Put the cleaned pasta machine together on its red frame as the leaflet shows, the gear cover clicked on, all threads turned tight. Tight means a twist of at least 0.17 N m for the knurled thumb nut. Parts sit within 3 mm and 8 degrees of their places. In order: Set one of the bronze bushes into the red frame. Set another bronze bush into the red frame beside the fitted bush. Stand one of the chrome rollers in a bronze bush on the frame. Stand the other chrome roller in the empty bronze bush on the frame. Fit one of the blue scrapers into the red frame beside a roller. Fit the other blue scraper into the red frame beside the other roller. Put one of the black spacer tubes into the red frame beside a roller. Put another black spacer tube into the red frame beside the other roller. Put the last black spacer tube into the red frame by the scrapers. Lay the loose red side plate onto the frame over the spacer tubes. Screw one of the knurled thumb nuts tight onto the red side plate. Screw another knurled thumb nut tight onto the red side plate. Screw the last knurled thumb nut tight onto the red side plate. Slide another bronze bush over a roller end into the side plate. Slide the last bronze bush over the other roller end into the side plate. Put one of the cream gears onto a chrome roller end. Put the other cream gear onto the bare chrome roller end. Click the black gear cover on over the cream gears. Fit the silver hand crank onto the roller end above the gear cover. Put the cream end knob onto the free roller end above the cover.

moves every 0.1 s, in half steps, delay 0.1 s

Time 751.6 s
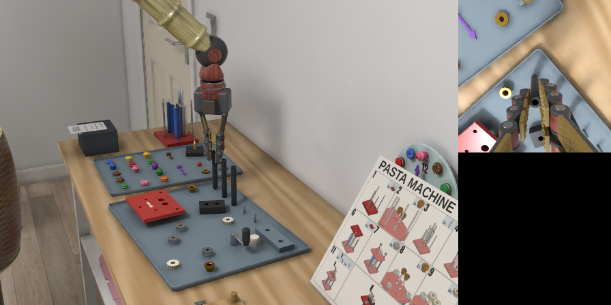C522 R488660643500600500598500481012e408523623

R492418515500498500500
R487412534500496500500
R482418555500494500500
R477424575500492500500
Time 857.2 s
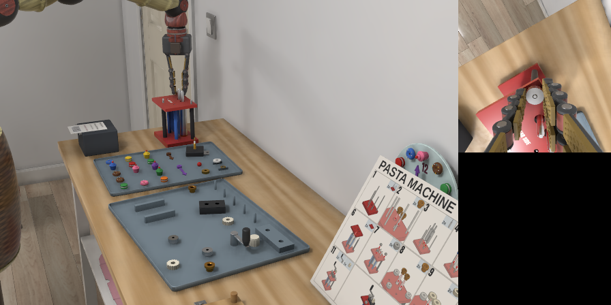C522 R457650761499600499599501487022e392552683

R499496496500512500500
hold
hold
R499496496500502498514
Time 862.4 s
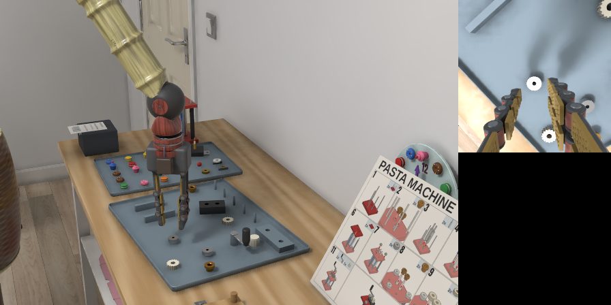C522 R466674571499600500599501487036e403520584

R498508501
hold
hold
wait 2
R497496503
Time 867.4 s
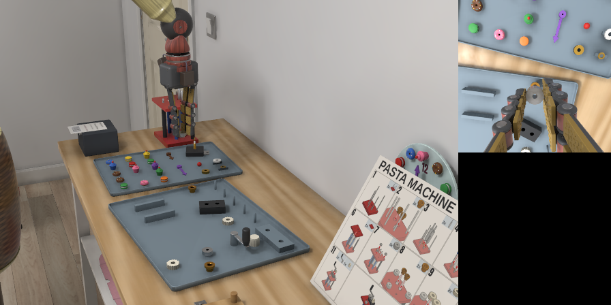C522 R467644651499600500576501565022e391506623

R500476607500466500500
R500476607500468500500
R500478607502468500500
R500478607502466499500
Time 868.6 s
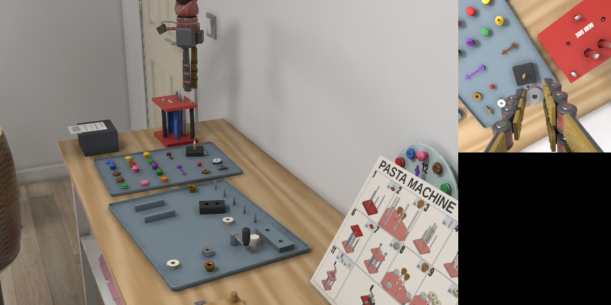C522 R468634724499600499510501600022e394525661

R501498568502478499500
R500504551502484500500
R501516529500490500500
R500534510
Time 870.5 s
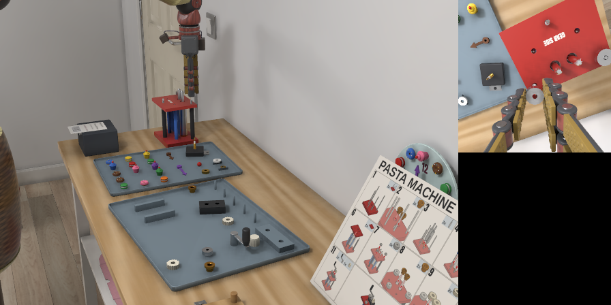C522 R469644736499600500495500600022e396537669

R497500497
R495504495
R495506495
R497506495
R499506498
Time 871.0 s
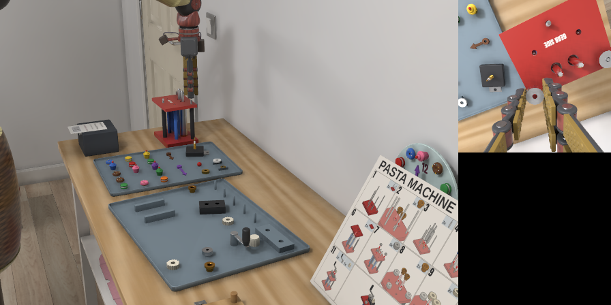C522 R468645736499600500495500600022e396537669

R499508498
R499506498
R499506496
R499506496
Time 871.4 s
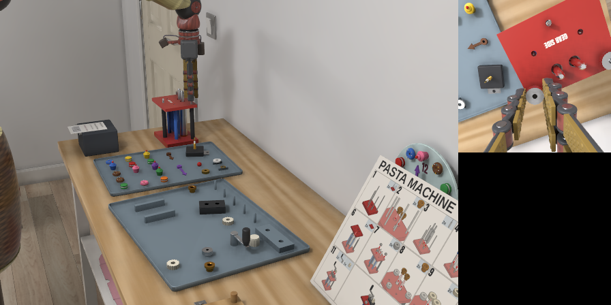C522 R468648736499600500495500600022e396538669

R499506496
hold
hold
hold
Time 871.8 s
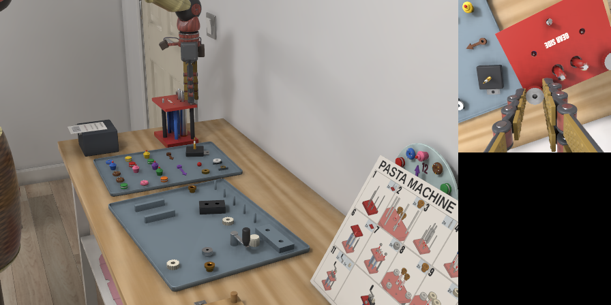C522 R468649736499600500495500600022e397539669

R499500498500540500500
R499500498500582500500
R499500498500598500500
R499498498500598500500
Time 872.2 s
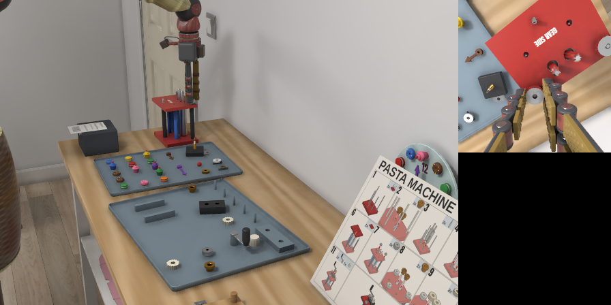C522 R468649736499600500533501595022e397539670

R499498496500598500500
R499498496500600500500
R499498496500600500500
R499498496500598500500
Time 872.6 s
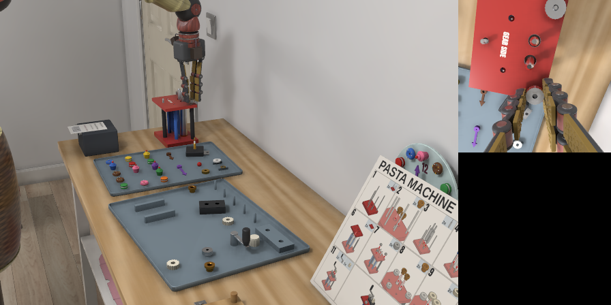C522 R468649736500600500587501549022e397539670

R499498496500598500500
R499498496500598500500
R499498496500598500500
R499496496500590500500
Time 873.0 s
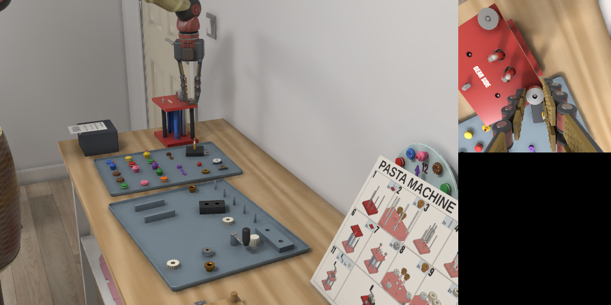C522 R468649736500600500598500478022e396539670

R499496496500556500500
R499496496500522500500
hold
hold
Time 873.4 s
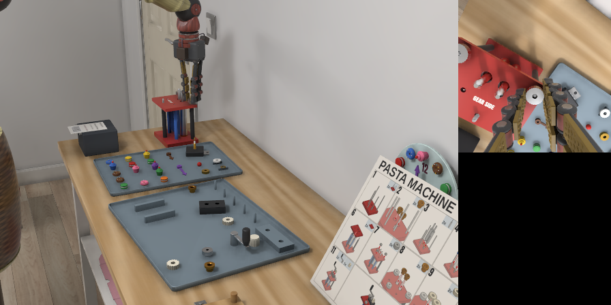C522 R468649736500600500584500446022e396539670

R499496496500500500510
R499496496500500500509
hold
hold
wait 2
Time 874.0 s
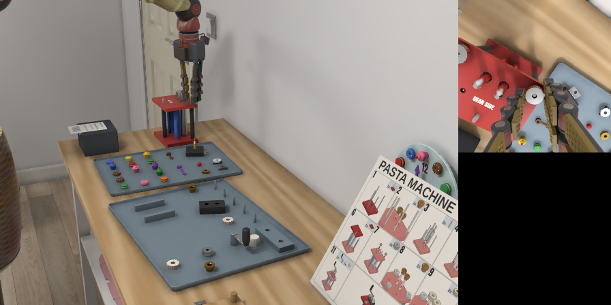C522 R469649736500600499584500446031e396539670

R499496498500492500500
R497496497500460500500
R499496498500428500500
R499496498500410500500
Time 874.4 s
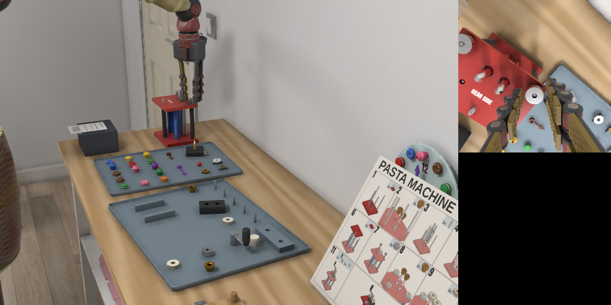C522 R468649736500600499596500471031e396539670

R499496496502408500500
R499496496502408500500
R499496496500406500500
R499496498500406500500
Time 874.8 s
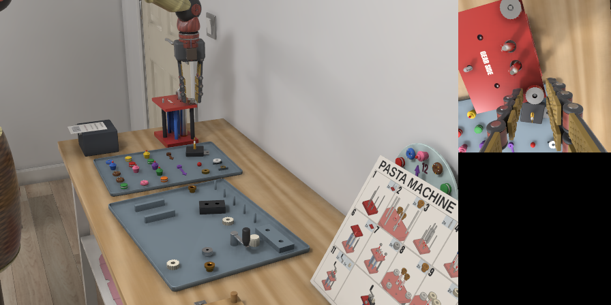C522 R469649736499600500592501539031e397539669

R499496498500408500500
R499496496500408500500
R499496496500406500500
R499496498500406500500
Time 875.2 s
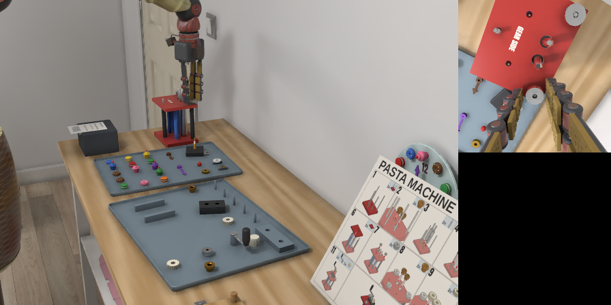C522 R469649736499600499546501589031e397539670

R499496498500414500500
R499498496500446500500
R499498496502480500500
hold
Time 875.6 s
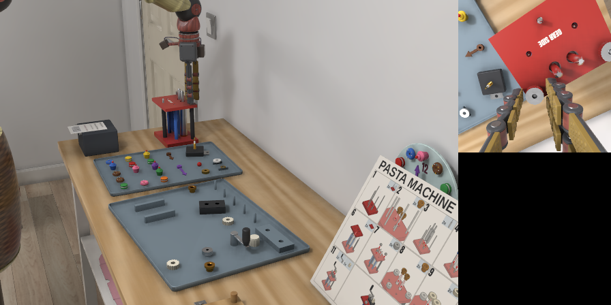C522 R469649736499600500506501600031e397539670

hold
R499494498500500500487
hold
hold
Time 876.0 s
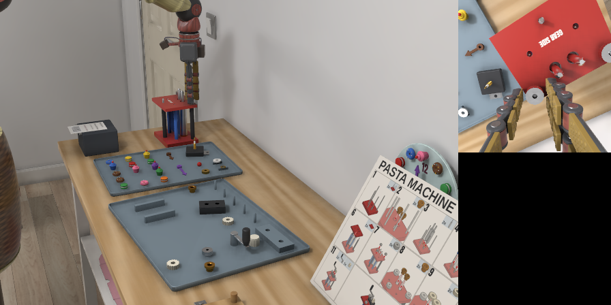C522 R469649736499600500506500600030e397539670

R497498495
hold
hold
R499496498500508500500
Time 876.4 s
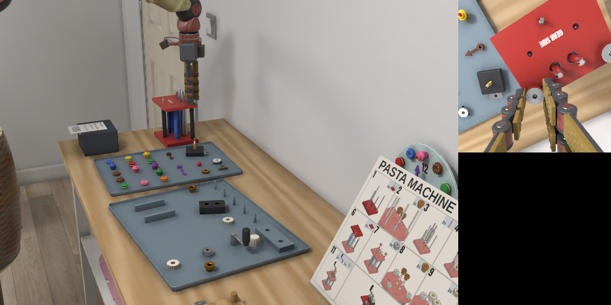C522 R468649736499600500506500600022e397539670

R499496498500540500495
R499496498500572500500
R499496496500588500500
R499496496500592500500
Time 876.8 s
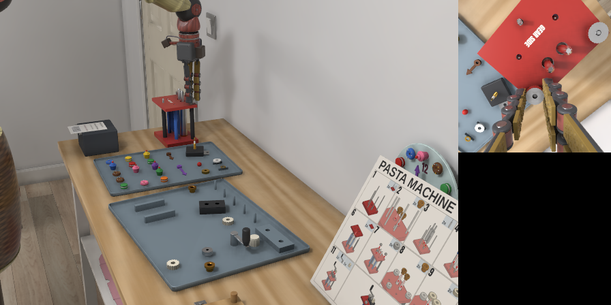C522 R468649736499600500548501588022e397539670

R499496496500594500500
R499496496500594500500
R499496496500594500500
R499496496500594500500
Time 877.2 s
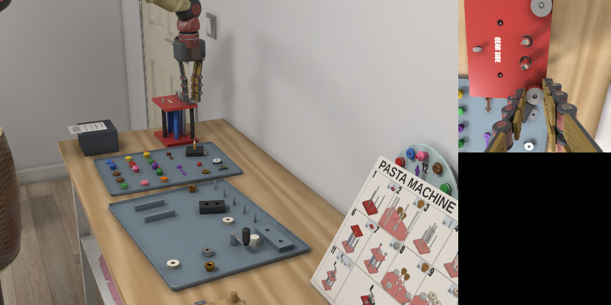C522 R468649736499600500590501544022e397539669

R499496496500592500500
R499496496500592500500
R499496496500594500500
R499494496500588500500
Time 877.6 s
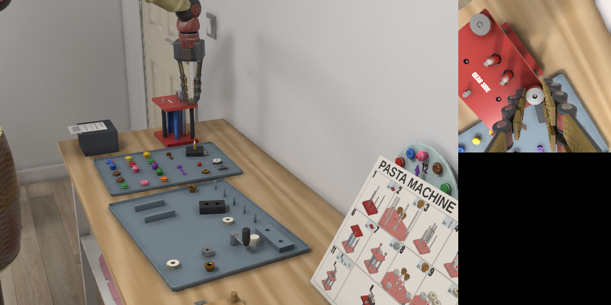C522 R468649736500600500595500468022e396538669

R499494496500554500500
R499494496500520500500
hold
hold
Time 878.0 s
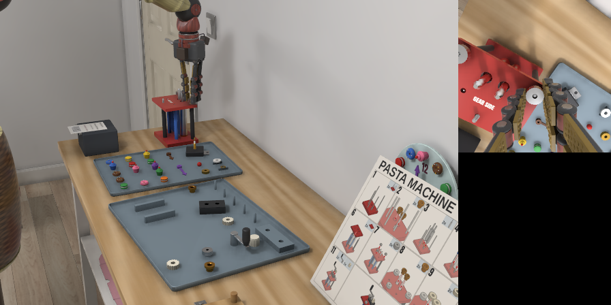C522 R468649736500600500584500446022e396538669

R499494496500498500510
R499494496500498500509
hold
hold
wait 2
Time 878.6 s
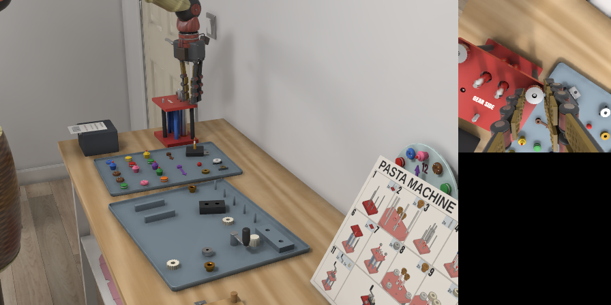C522 R468649736500600500584500446028e396538669

R499498498500494500500
R499498498500462500500
R499496498500426500500
R499496498500410500500
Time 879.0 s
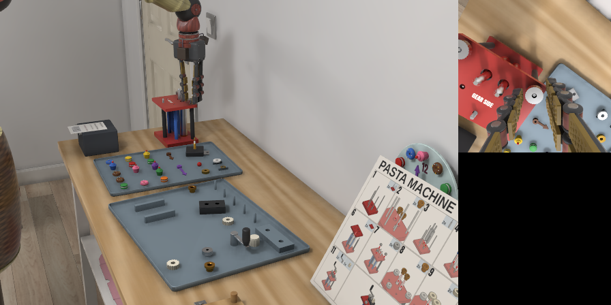C522 R469649736500600499593500463031e396539670

R499496496500408500500
R499496496500406500500
R499496496500406500500
R497496497500408500500
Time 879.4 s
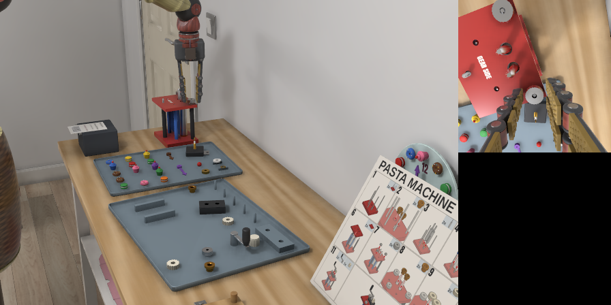C522 R469649736500600499595501531031e396539670

R497496497500408500500
R499496496500406500500
R499496496502406500500
R499496496502408500500
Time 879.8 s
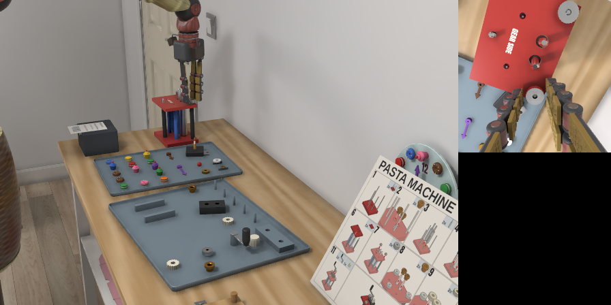C522 R468649736500600499553501585031e396538669

R499496496500414500500
R500496498500446500500
R499496498500480500500
hold
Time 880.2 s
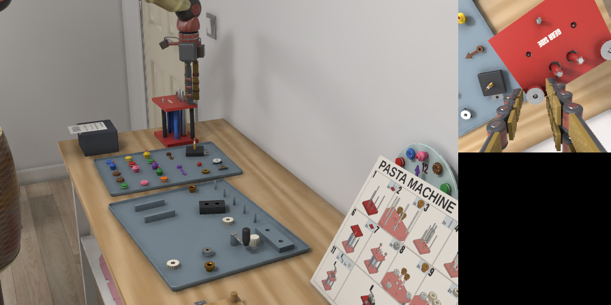C522 R469649736499600500506500600031e397539670

hold
R499496498500500500487
hold
hold
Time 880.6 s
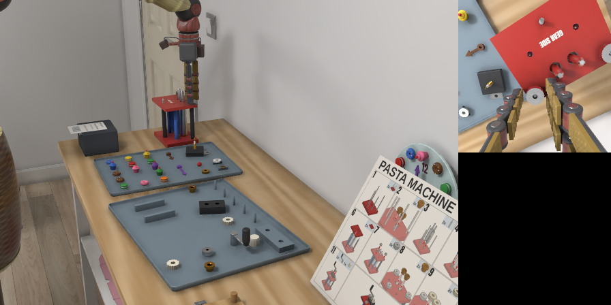C522 R468649736499600499506501600031e397539670

R499496496
hold
hold
hold
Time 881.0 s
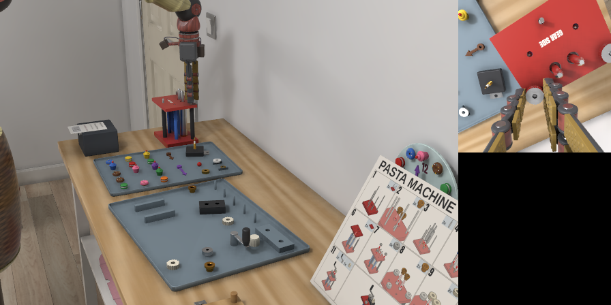C522 R468649736499600499506501600023e397539670

hold
R499496498500506500495
R499496498500538500500
R499496498500574500500
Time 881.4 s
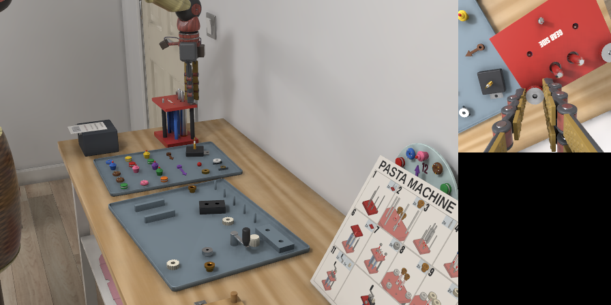C522 R468649736499600499511501599022e397539670

R499496496500590500500
R499496496500592500500
R499496496500594500500
R499496496500594500500
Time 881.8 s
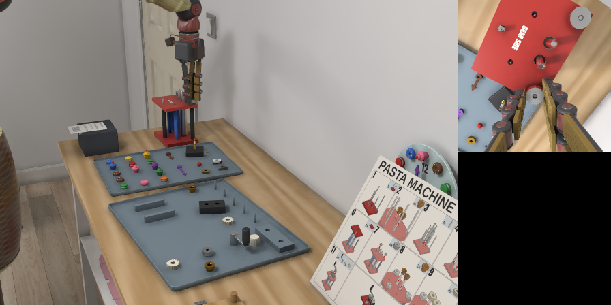C522 R468649736499600499569501572022e397539670

R499496496500592500500
R499496496500592500500
R499496496500594500500
R499496496500594500500
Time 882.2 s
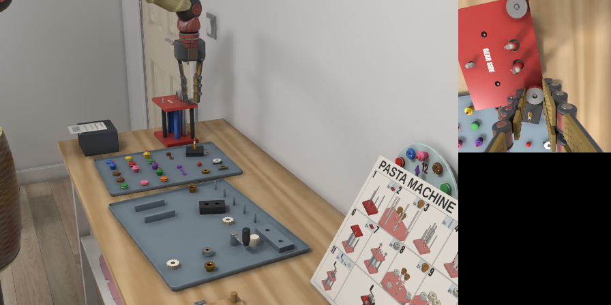C522 R468649736499600500599501511022e397539670

R499496496500594500500
R499496496498586500500
R499496496498554500500
R499496496500520500500
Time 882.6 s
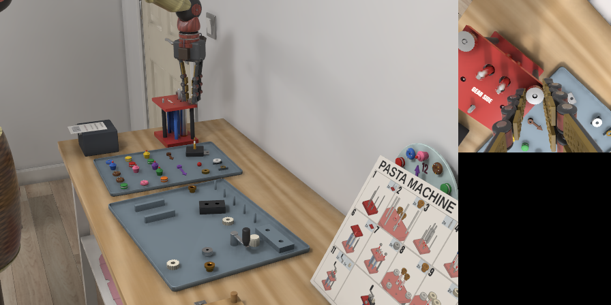C522 R468649736499600499586500450022e397539670

hold
hold
R499496496500500500510
R499496496500500500509
hold
